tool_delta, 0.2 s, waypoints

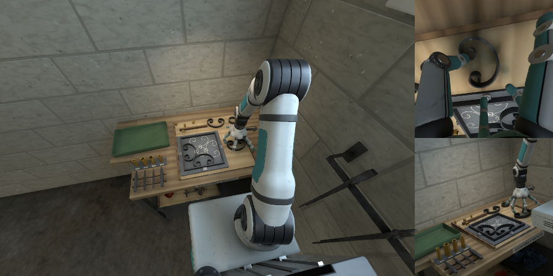R 176 785 559, 0 100 0, -78 0 -62, 97, tips 0 -56 147, 113 -37 129, 33 46 147, -34 46 147, -112 -37 129. Base. Camera 855, 0 80 60, 100 0 0

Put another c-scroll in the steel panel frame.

R500500501501500499499t500500500i500500500m501500500r500500500l500501501 B500500500
